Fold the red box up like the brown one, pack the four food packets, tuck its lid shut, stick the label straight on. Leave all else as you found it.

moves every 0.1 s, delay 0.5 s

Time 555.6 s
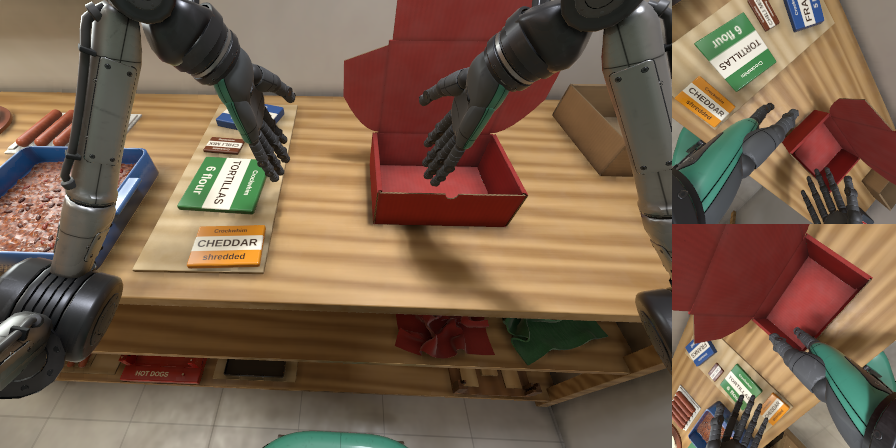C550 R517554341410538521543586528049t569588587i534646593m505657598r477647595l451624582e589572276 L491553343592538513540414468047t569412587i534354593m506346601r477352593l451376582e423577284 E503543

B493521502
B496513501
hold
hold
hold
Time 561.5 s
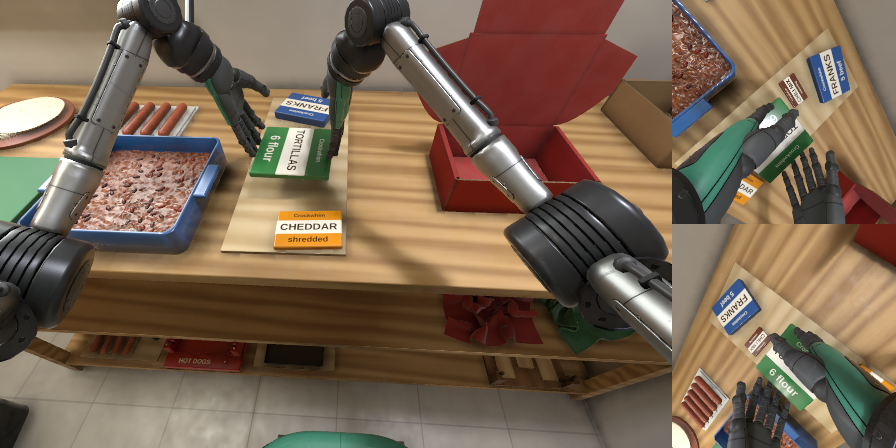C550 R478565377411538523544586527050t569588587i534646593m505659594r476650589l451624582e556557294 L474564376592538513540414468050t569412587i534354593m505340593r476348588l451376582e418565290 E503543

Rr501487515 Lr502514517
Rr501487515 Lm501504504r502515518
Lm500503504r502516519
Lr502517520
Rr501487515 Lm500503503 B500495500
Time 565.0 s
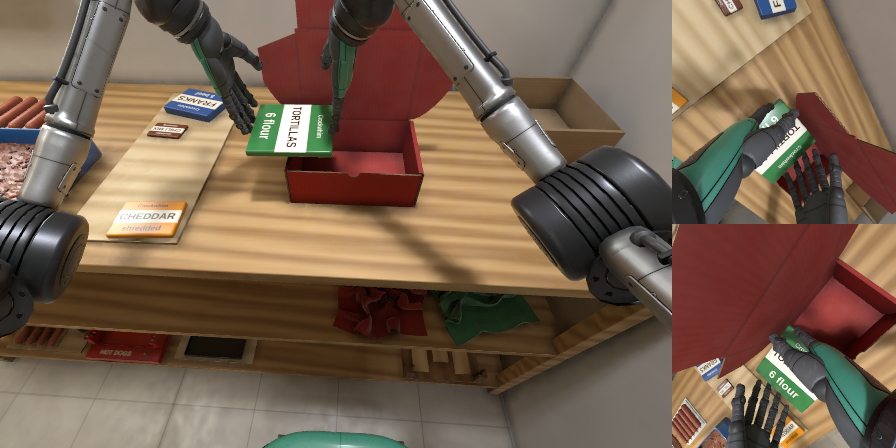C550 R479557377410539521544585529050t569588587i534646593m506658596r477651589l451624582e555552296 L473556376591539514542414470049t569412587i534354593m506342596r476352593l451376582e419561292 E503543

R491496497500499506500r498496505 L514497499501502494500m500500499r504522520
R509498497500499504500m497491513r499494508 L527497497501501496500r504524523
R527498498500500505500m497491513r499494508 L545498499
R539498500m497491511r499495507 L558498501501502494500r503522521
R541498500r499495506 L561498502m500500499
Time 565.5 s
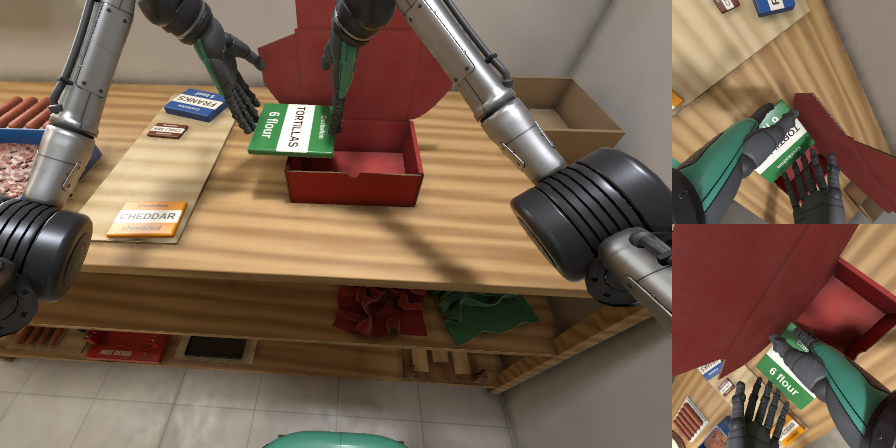C550 R479556378409537521542586529052t569588587i534646593m505663588r476654583l451624582e555552296 L474556378592537514539413470049t569412587i534354593m506342596r478351591l451376582e419561293 E503543

R538501500r499495506 L559500501m500500499
R534506499499500507500m498492510r499495506 L554505500501502493500m500500499e522500504
R520516499m498492510 L540517499m500500498r503522521e510505500
R505527498500499506500m498492510r500495506 L526526499m500500498e502513495
R493534498m498492509 L515533499m500499497r503521520
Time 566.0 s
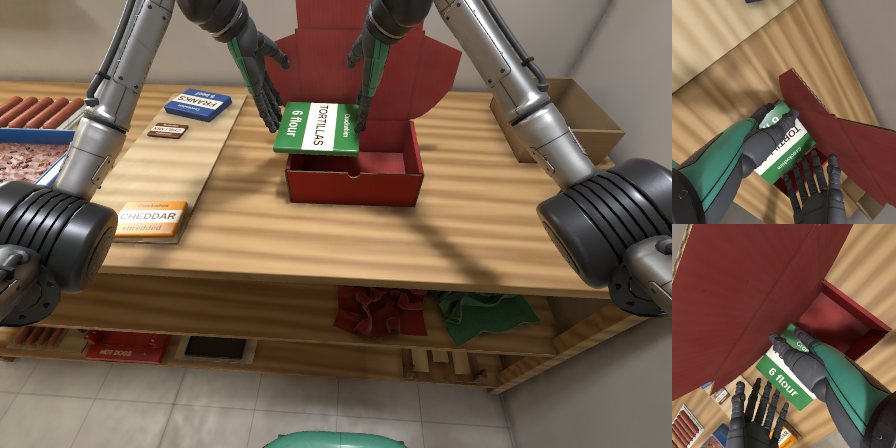C550 R493556378411539522544585529051t569588587i534646593m505661592r476652587l451624582e562554295 L488556378591539513541414469049t569412587i534354593m506343598r478352594l451376582e425560295 E503543

R490535498e502520490 L511534499m500499496r503521520
R489535498r499495506e501519490 L510534498m501498495
R490533498r499495506 L510533498m501498495
R490527497m497493508r499495506 L510526498m501500500
R489519497r499495506 L510518498m500501504
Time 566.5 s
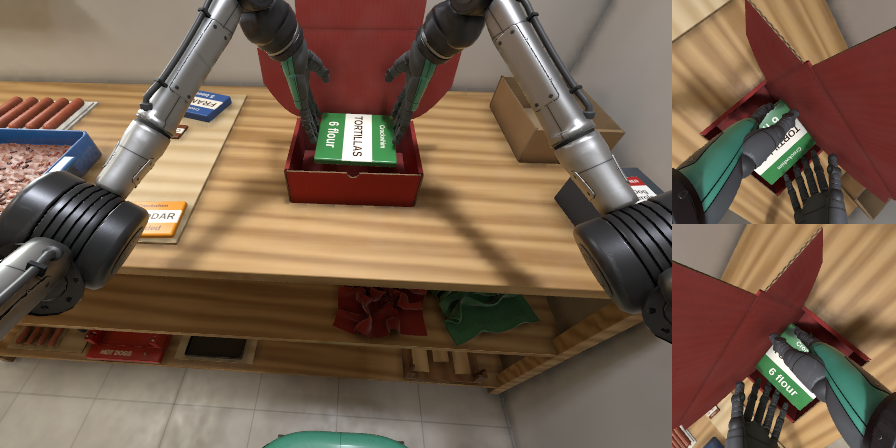C550 R508567379411539523544585528051t569588587i534646593m506660592r477652587l451624582e573561290 L504566379591539512541414469049t569412587i534354593m505343597r477352594l451376582e433561296 E503543

R489512498 L510511498m500503506r504522521
R490508498m497494507 L509508498501501495500m500502504
R495505498499500501500 L504505499502501499500
R500505497499500495500 L499503500502501504500
R501506498498500490500m497496505r498497503 L497505501502500510500m499500500
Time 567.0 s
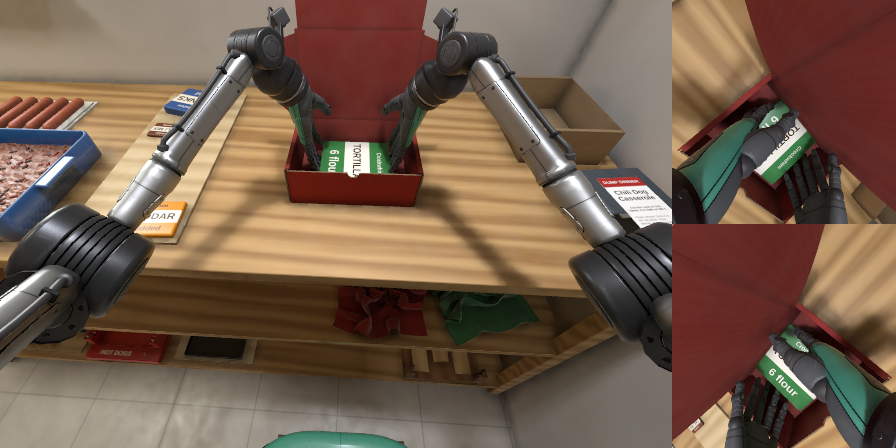C550 R509582379410538522544585528050t569588587i534646593m506660593r477651588l451624582e574567286 L504581379591539512541414469050t569412587i534354593m506341594r476352593l451376582e432568293 E503543

R501507498498500488500m498498501 L498506500501500513500r503514512
R501504499499500491500m498501497r499502496 L500503500501500509500
R501501499m499503495r500502497 L500499500r501499499
R501492500m501503495r501503497 L499493500r500493495
R501485499499500502500m502503496 L499486500500500498500r499489490
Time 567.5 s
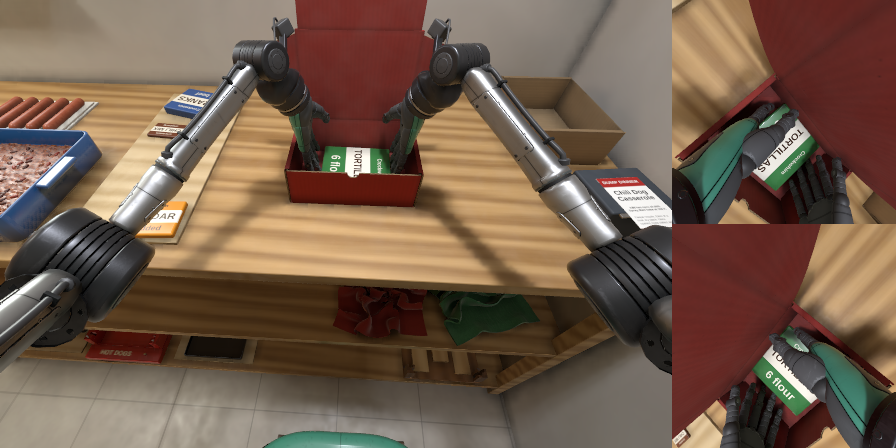C550 R510585379414545522550582528049t569588587i534646593m505656599r476647594l451624582e574567286 L502585379588545512547418467049t569412587i534354593m506343598r478362604l451376582e432568293 E503543

R501481500m502503496 L499481500r498486486
R501480500500500502500 L498479500500500498500r498488487
R502473499501500503500 L497472500500500497500r498492491
R505465499501500504500 L495466500500500496500r499497496
R506460499500500505500e506484505 L495460500500500495500e496484506
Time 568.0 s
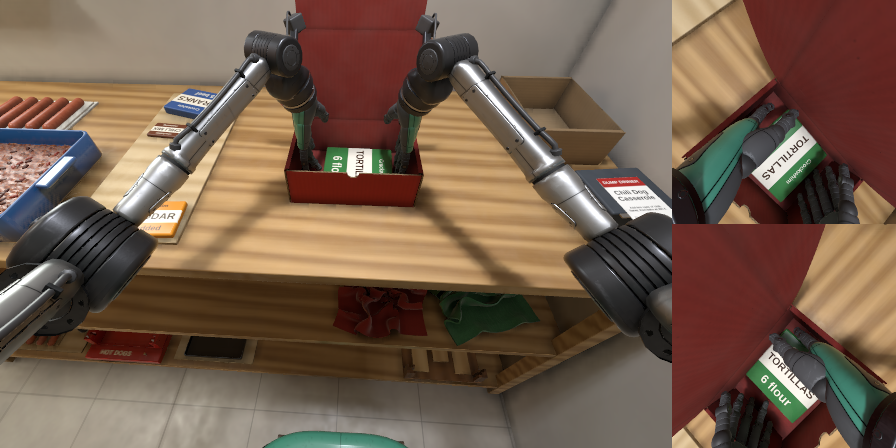C550 R510586378419554522559576527048t569588587i534646593m504654601r476647595l451624582e573565288 L502585379583554512555423467049t569412587i534354593m505343598r480366609l451376582e433565294 E503543

R506460499500500505500 L495460500499500495500
R505459500500500505500 L494460500499500495500
R505463500500499505500 L495463500500501495500
R503475500 L497476500
L499490500500500499500
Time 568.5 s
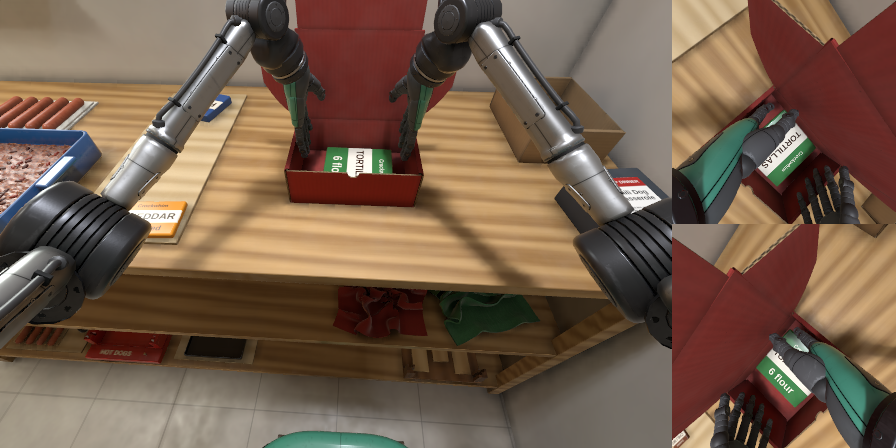C550 R512570378416549522554580527048t569588587i534646593m505656600r477648593l451624582e574559290 L500569379586549512550420467049t569412587i534354593m505343598r477354596l451376582e432560296 E503543

hold
hold
hold
B500502500
B500508500
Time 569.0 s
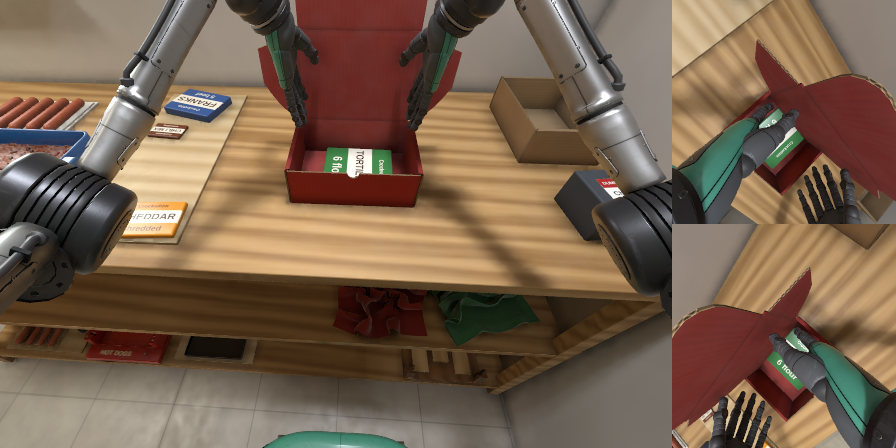C550 R514556378413544521549583527048t569588587i534646593m505656600r477648593l451624582e574554292 L498555379589544512545417467049t569412587i534354593m505343598r478354597l451376582e432554299 E503543

B500518500
B500529500
B500539500
B500547500
B500554499
B500560499
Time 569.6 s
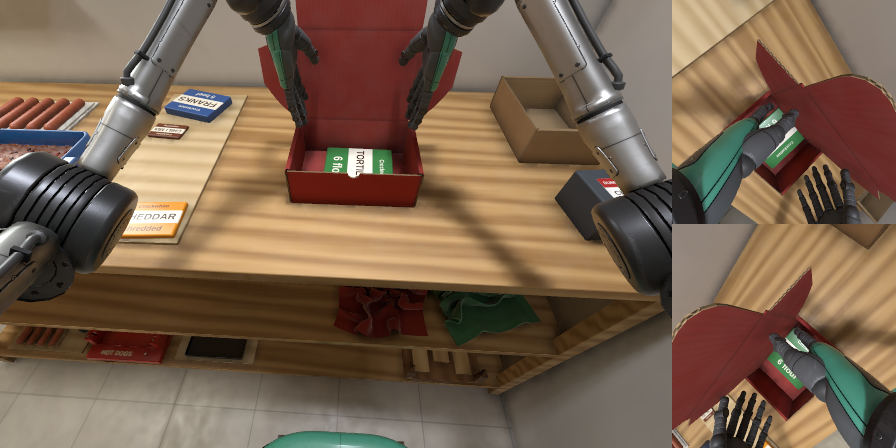C550 R514556378413544521548583527048t569588587i534646593m505656600r477648593l451624582e572554292 L498555379589544512546417467049t569412587i534354593m505343598r478354597l451376582e430554299 E503543

B500564499
B500567500
B500569500
B501569500
B501566499
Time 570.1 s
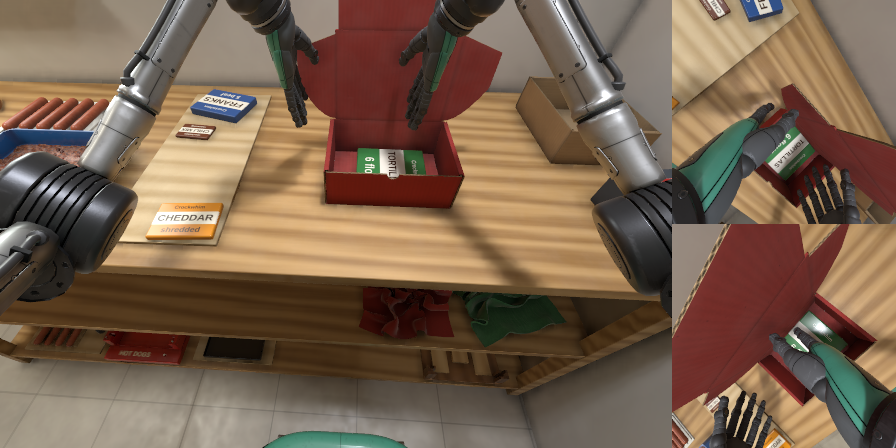C550 R514556378413544521549583527048t569588587i534646593m505656600r477648593l451624582e571554292 L498555379589544512546417467049t569412587i534354593m505343598r478354597l451376582e429554299 E503543

B500562499
B500558500
B500552500
B500544500
B500535499
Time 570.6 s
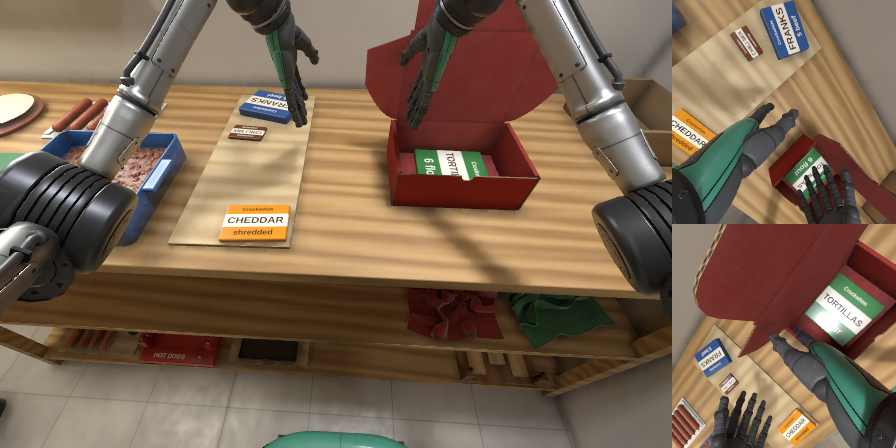C550 R514556378413544521549583527048t569588587i534646593m505656600r477648593l451624582e572554292 L498555379589544512545417467049t569412587i534354593m505343598r478354597l451376582e429554299 E503543

B500526500
B500516500
B501506500
B507501500
B515499500
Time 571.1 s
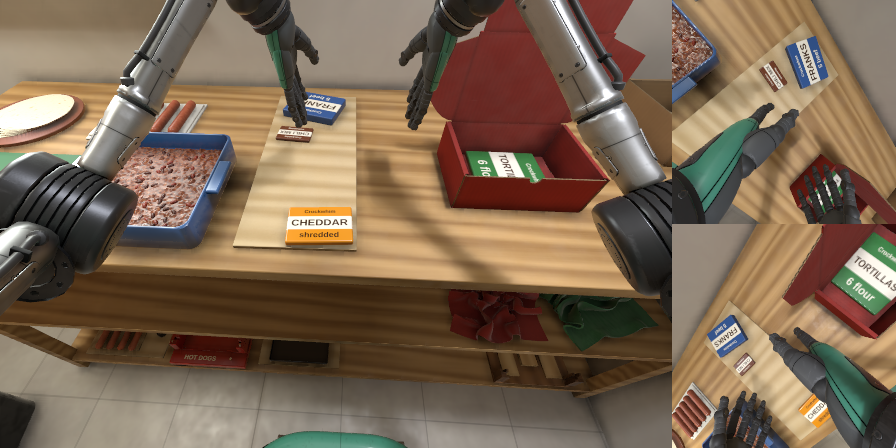C550 R514556378413545521549583527048t569588587i534646593m505656600r477648593l451624582e574554292 L498555379589544512545417467049t569412587i534354593m505343598r478354597l451376582e431554299 E503543

B522500500
R498502504500500500500 B523500500
B518501500
B509500500
B503500500
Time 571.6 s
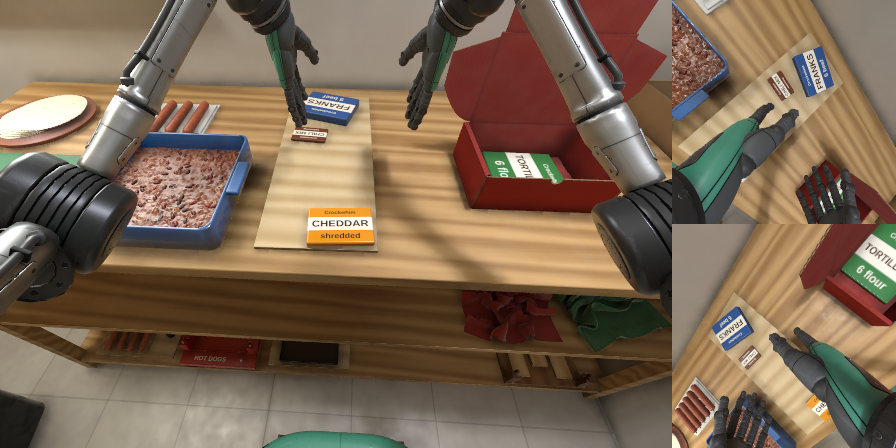C550 R514556378413544521549583528048t569588587i534646593m505656600r477648593l451624582e575554293 L498555379589544512545417467049t569412587i534354593m505343598r478354597l451376582e432555299 E503543

R501496494
B502500500
B503500500
B506500500
B506500500
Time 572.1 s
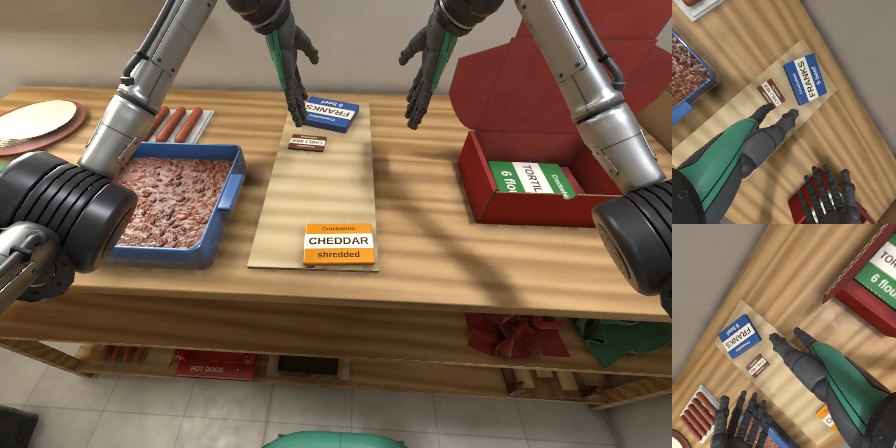C550 R514556378413544521549583527048t569588587i534646593m505656600r477648593l451624582e575554291 L498556379589544512545417468049t569412587i534354593m505343598r478354597l451376582e432554297 E503543

B507500500
B507500500
B508500500
B509500500
B510500500
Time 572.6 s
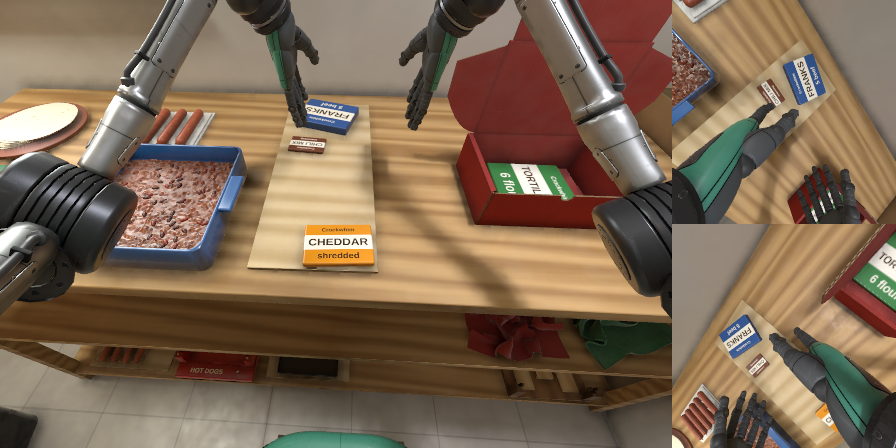C550 R514556378413544521549583528048t569588587i534646593m505656600r477648593l451624582e575554292 L498555379589544512545417467049t569412587i534354593m505343598r478354597l451376582e432554299 E503543

B511500500
B511500500
B511500500
B511500500
B512500500
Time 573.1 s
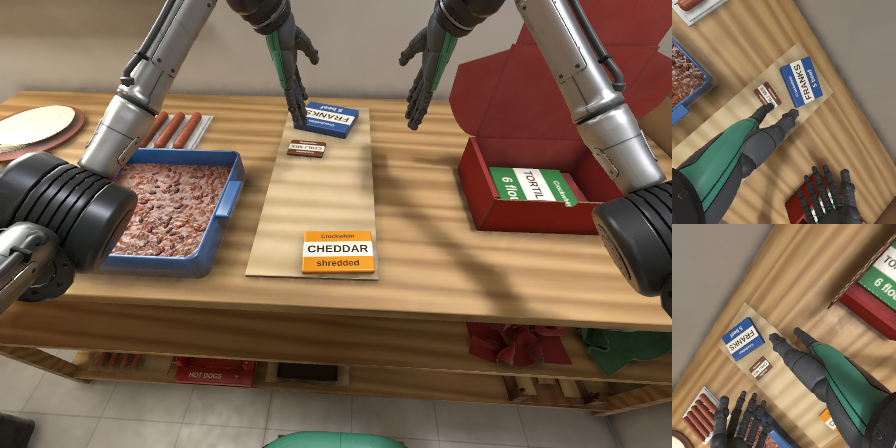C550 R514556378413544521549583528048t569588587i534646593m505656600r477648593l451624582e575554293 L498555379589544512545417467049t569412587i534354593m505343598r478354597l451376582e432554299 E503543

B512500500
B512500501
B511500501
B511500500
B510500499
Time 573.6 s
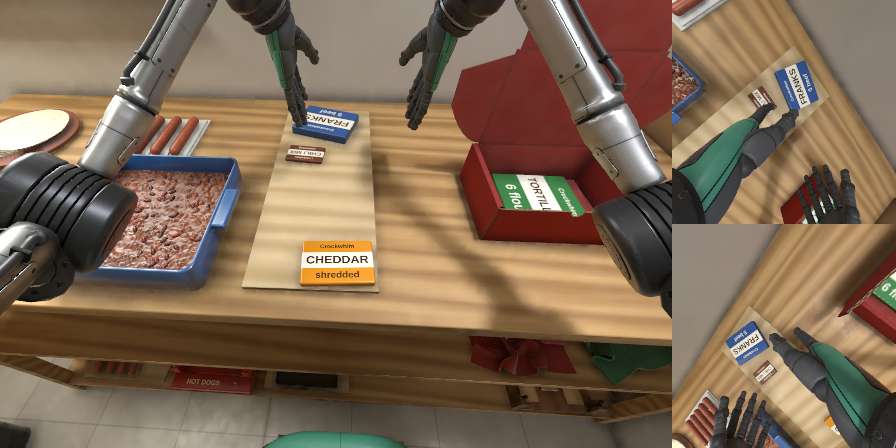C550 R514556378413544521549583528048t569588587i534646593m505656600r477648593l451624582e575554293 L498555379589544512545417467049t569412587i534354593m505343598r478354597l451376582e432554299 E503543

B510500500
B510500500
B509500500
B508500500
B507500500
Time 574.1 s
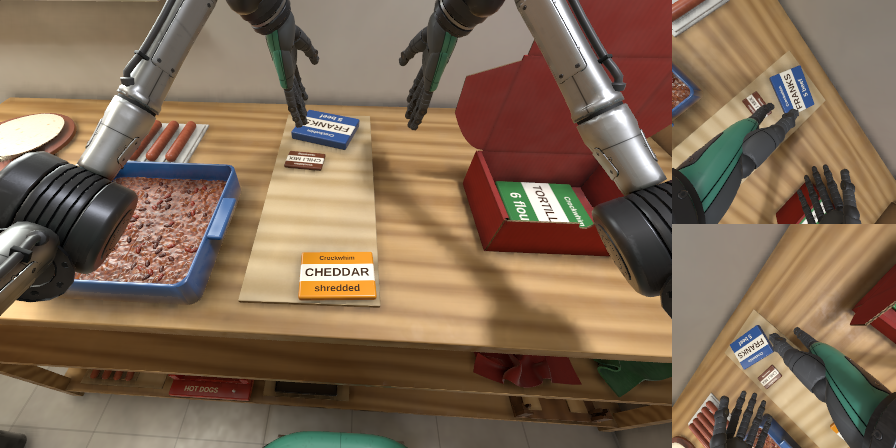C550 R514556378413544521549583528048t569588587i534646593m505656600r477648593l451624582e575554292 L498555379589544512545417467049t569412587i534354593m505343598r478354597l451376582e432554299 E503543

B506500500
B505500500
B504500500
B503500500
hold
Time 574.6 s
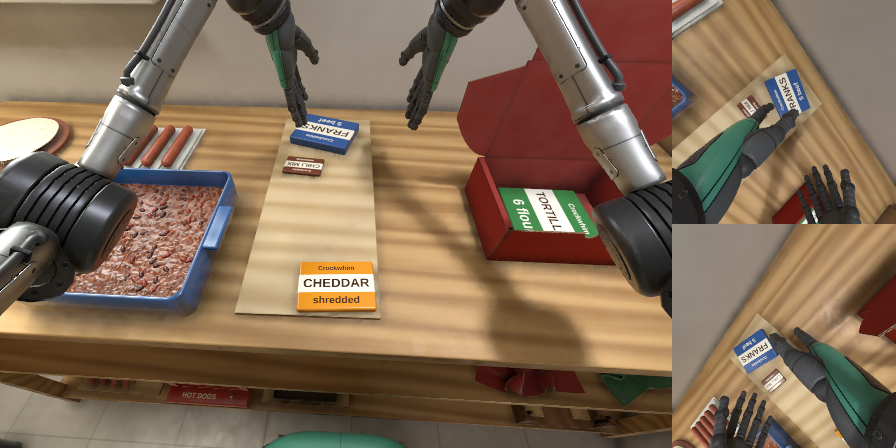C550 R514556378413544521549583528048t569588587i534646593m505656600r477648593l451624582e574554292 L498555379589544512545417467049t569412587i534354593m505343598r478354597l451376582e432554298 E503543

hold
B501500500
B502500500
B503500500
B504500500
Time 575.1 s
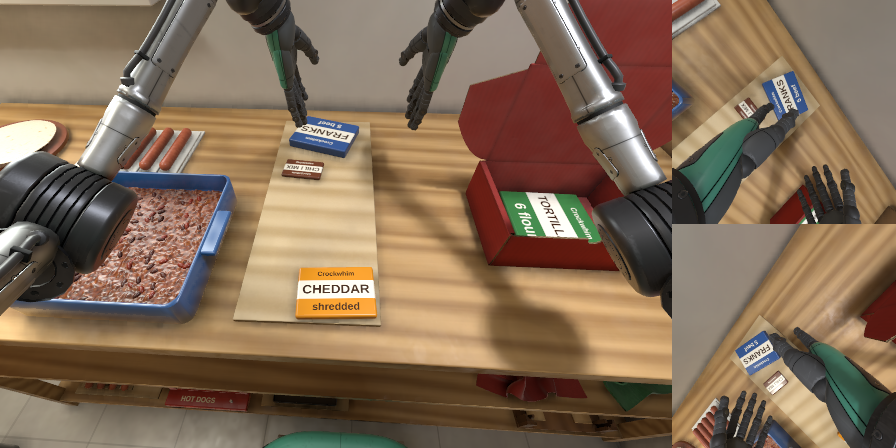C550 R514556378413544521549583528048t569588587i534646593m505656600r477648593l451624582e574554292 L498555379589544512545417467049t569412587i534354593m505343598r478354597l451376582e432554298 E503543

B504500500
B505500500
B505500500
B506500500
B505500500
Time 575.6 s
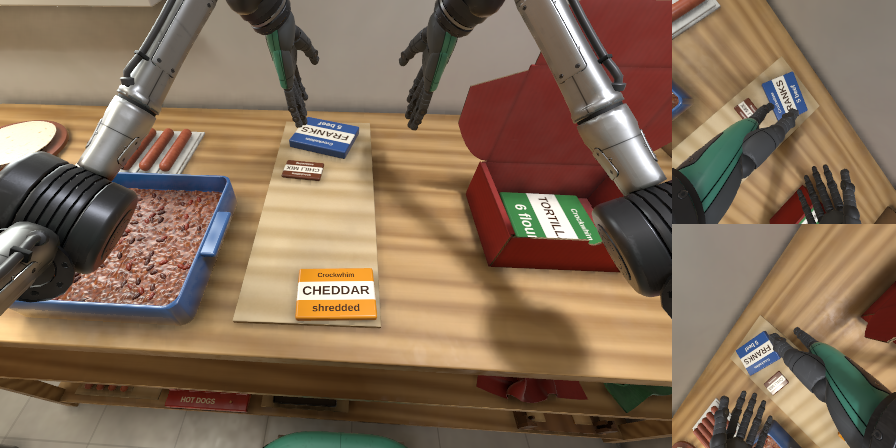C550 R514556378413544521549583528048t569588587i534646593m505656600r477648593l451624582e575554292 L498555379589544512545417467049t569412587i534354593m505343598r478354597l451376582e432554299 E503543

B505500500
B504500500
B503500500
B502500500
hold
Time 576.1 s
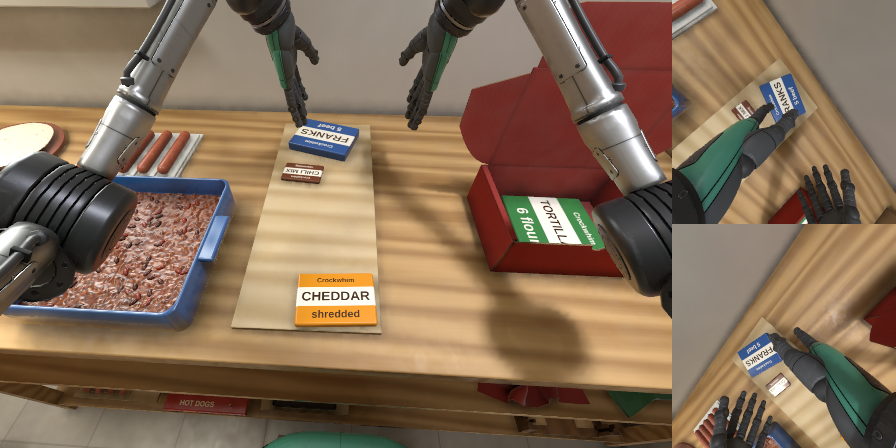C550 R514556378413544521549583528048t569588587i534646593m505656600r477648593l451624582e575554292 L498555379589544512545417467049t569412587i534354593m505343598r478354597l451376582e432554299 E503543

hold
hold
R486507510509504498500 L489506513508507498500
R472514521517509496500 L478514527516514496500
R463521527522511495500 L470520536520518495500
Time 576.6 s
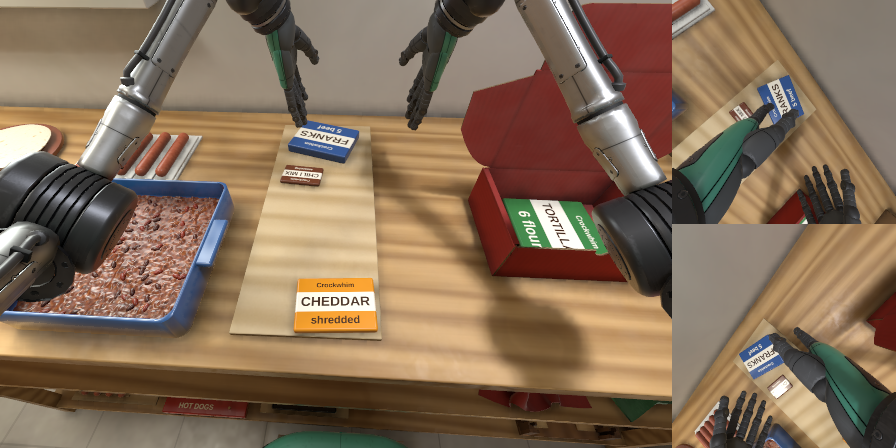C550 R514556378413544521549583528048t569588587i534646593m505656600r477648593l451624582e575554292 L498555379589544512545417467049t569412587i534354593m505343598r478354597l451376582e432554299 E503543

R463522527522511496500 L470521536521518495500
R468525524520510497500 L474523533520517496500
R474527519516508498500 L479527528517514496500
R482531512510505498500 L488532518512509498500
R489532506506503499500 L495535509507504499500
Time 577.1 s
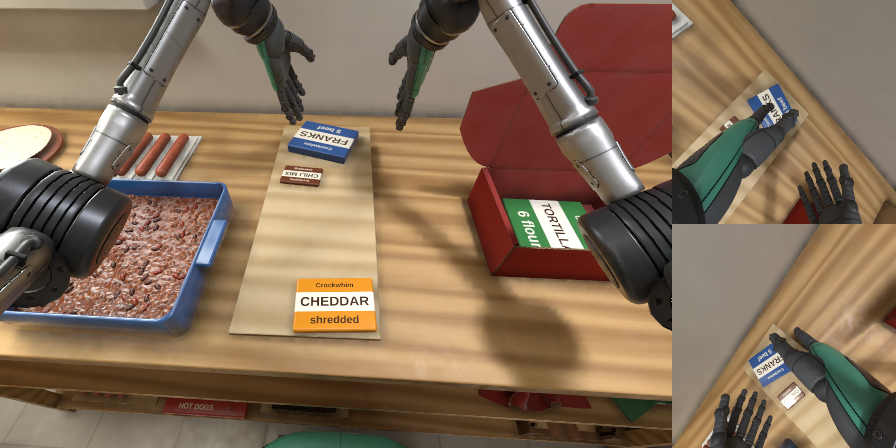C550 R505560385417542537555575538048t569588587i534646593m505656600r477648593l451624582e571558292 L492559387592539505535423447049t569412587i534354593m505343598r478354597l451376582e429556298 E503543

R495523502 L500525502
L500510501
hold
hold
hold
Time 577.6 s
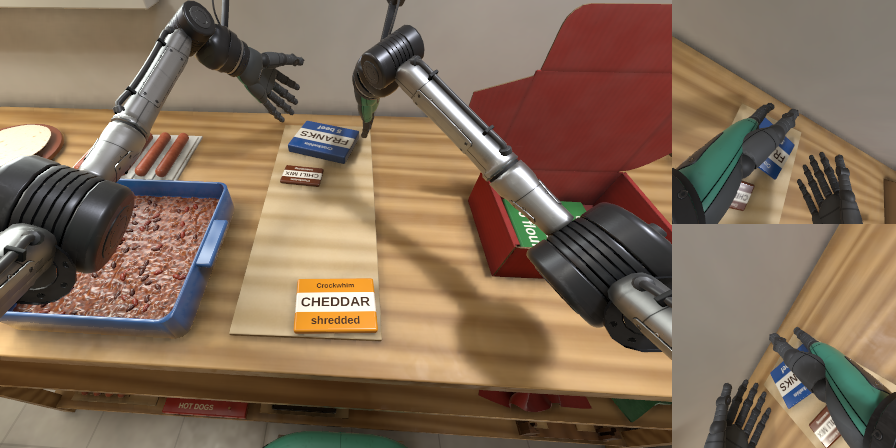C550 R494574394424534555562563547048t569588587i534646593m505656600r477648593l451624582e563565290 L483573398594534494518437424049t569412587i534354593m505343598r478354597l451376582e432556298 E503543

R497514501500498500500e501501499 L500513498500499500500
R494525501500497500500 L501525496500497500500
R493526501 L503526495
R491515502 L506515496
R490505503500500501500 L510505496500500499500
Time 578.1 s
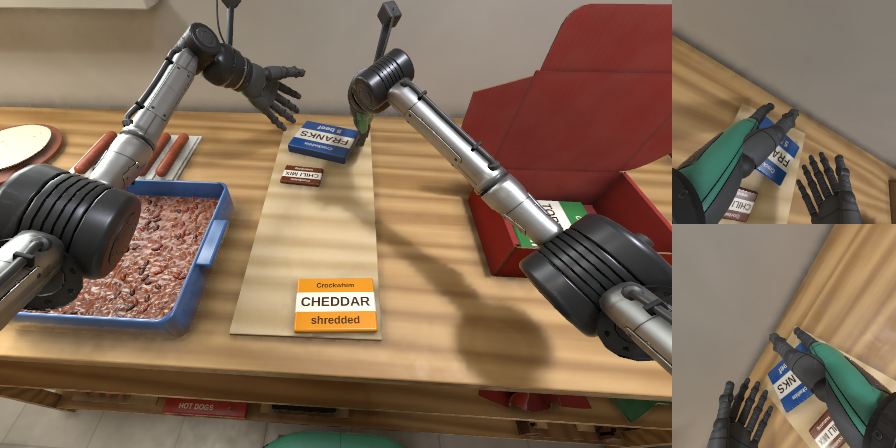C550 R493577395424534556562562547048t569588587i534646593m505656600r477648593l451624582e562567289 L483576399594534494518438424049t569412587i534354593m505343598r478354597l451376582e432557298 E503543

R489501503500500502500m500502497 L512501496499500498500
R487500504501500503500 L514500496498500497500r499498497
R486500504501499504500m500499501 L515500495498501496500
R487500503r498497503 L513500496
R489499502m500496505r498496506 L511499497r499503503l500502503
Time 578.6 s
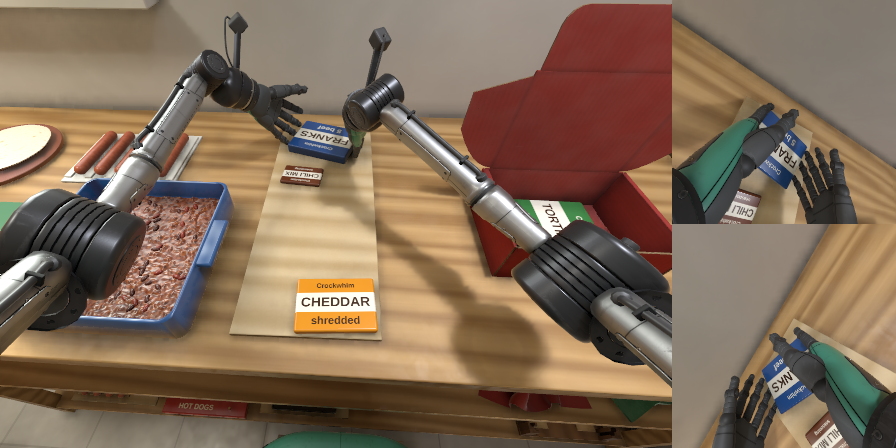C550 R490585395423534554561562549048t569588587i534646593m505656599r478649593l451624582e561568289 L485585397594534497520438424049t569412587i534354593m505343598r478354596l451376582e432563295 E503543

R490494501m499495507r498495507l500497505 L510495497m501505507r499504505
R491486500m499494508r497494508l500496506 L510487497m501506508l500503504
R491472500m499494508r498493509l500495507 L510473497r499505506l500503505
R490458499m501493509r499493510e501487506 L510460496m502507509r500505506
R489451497m501493508r500493509l501495507e501485507 L511454493m502507509r500505506l501504505
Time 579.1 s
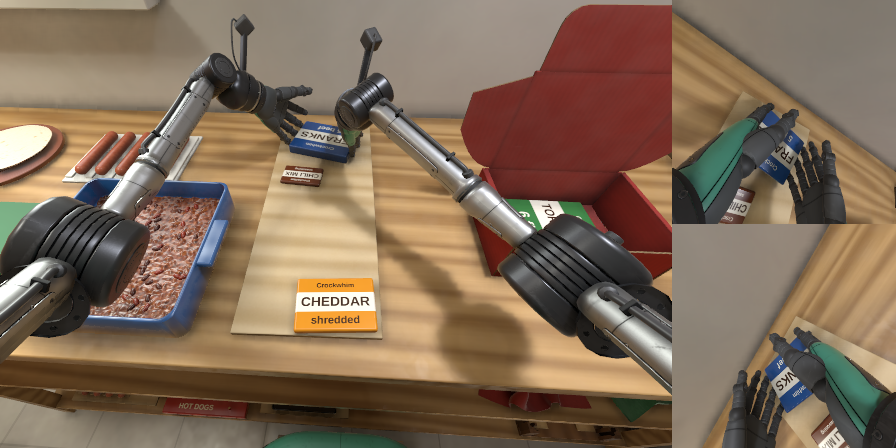C550 R487585397424534555562562548051t569588587i534646593m506661592r478651588l451626578e556567290 L488584397594534499521438425051t569412587i534354593m505339592r477349589l451374579e432565295 E503543

R489452494m502493508r500492510l502495507e502487506 L511455490499502495500m502507508r500505505l501502503
R488458485502494506500m502493507e506494502 L512460481499501495500m503507508r500504504e490500498
R488464475502492506500m502494506r500492510l502495507e512501498 L512466471499499494500m503506507r500503502
R488474463502490506500m502494506l502495507e519510493 L513477458499498494500m503506505r500502501
R488483455502489506500r500491511e522517489 L513487450499496494500m502505504r500502500l500501501
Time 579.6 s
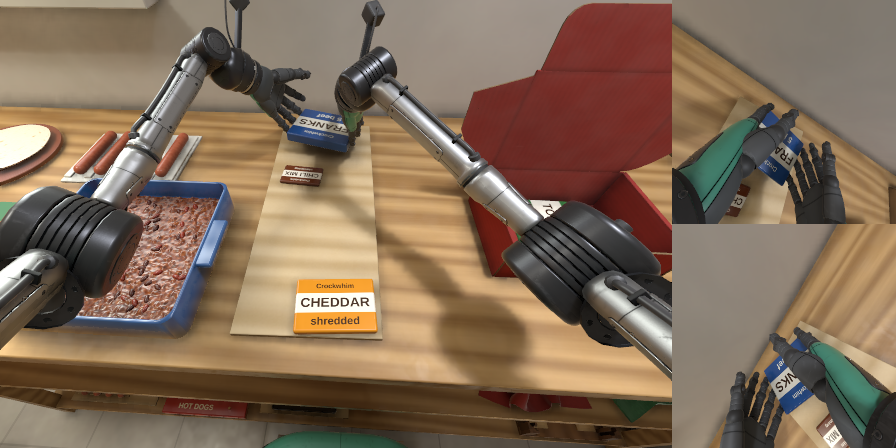C550 R488573397424535555563562547050t569588587i534646593m504659594r476650590l449625579e557562292 L487572396594534499522437425049t569412587i534354593m504341595r476351592l450376582e431561296 E503543

R489492451502489506500m502494507l503494508e524521486 L512494446499496494500m502505504r499501500
R490494450502488505500m501494508r500490512e523520484 L511496446499495494500m502506507r500503503
R489497448501488505500m501494508r500490512l503493509e521519484 L511498446499495494500m502504506r500504505
R490496448501488506500m500494509r500490512e520517483 L512498446499495494500m502505507l502503504
R490498448500488506500m500493510r499489512l503493509e519516483 L512499446499496494500m502506509r500505507
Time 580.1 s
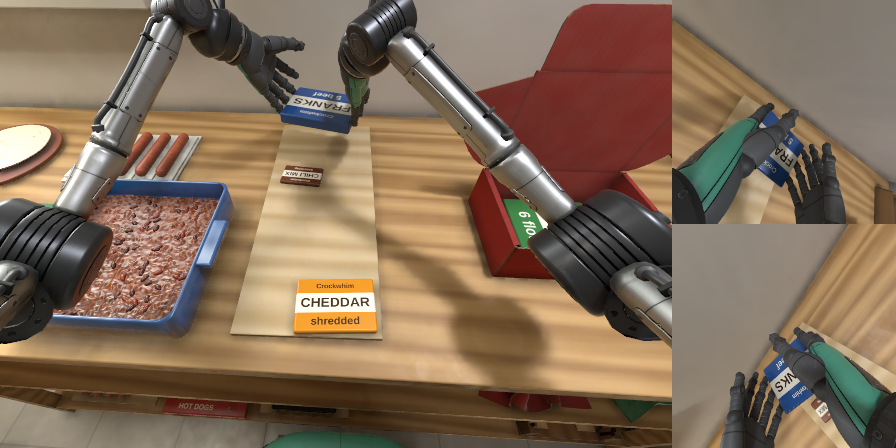C550 R488560383420535549558562552050t569588587i534646593m506659593r477650590l449625580e565563291 L488559383593535508529438427050t569412587i534354593m506341594r477350590l450375580e420566290 E503543

R490496451501489506500m500492512r499489513e516514484 L511498450500496494500m502507510r500506508
R489497466500492505500m500491512 L511498466500498494500m502508512r500506509
Lm502510514
R488498495500496506500m500491511r499489512l502493509 L511499497m502511514r500507510l501503504
Rm500490511r499489512 Ll501503503
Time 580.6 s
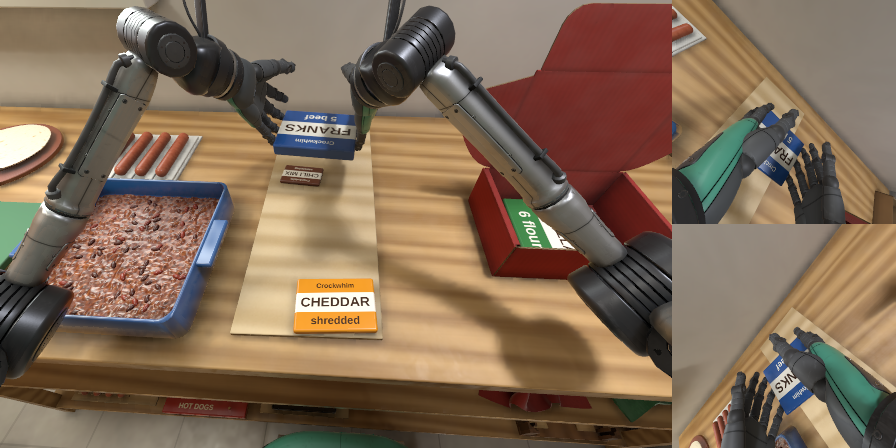C550 R488559361414534538551562559050t569588587i534646593m506659594r478649592l451625581e575569285 L488558361592535520538438432050t569412587i534354593m506340592r477350589l450374579e411575280 E503543

Rm500490512 Lm503511514l501502502
Rr499489512 Lm503512514r500507509l501502502
Rm500490512 Lm503513515r501508510l501501501 B496500500
R488497497 B484500499
Lm502514515r500508511l500501500 B467500499
